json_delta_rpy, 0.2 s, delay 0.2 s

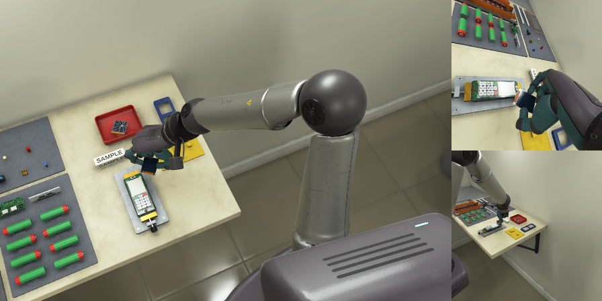R 512 110 67, -3 8 -100, 71 70 3, 19, tips 17 23 107, 17 69 108, 7 45 64, -10 42 57, -22 42 52. Base. Camera -17 304 1089, 39 -31 -87, -58 -81 3

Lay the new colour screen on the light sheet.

{"arm": {"position": {"x": -3.3, "y": 16.9, "z": -10.7}, "rotation": {"roll": 0.3, "pitch": 1.0, "yaw": 10.1}, "grip": 0.03}}
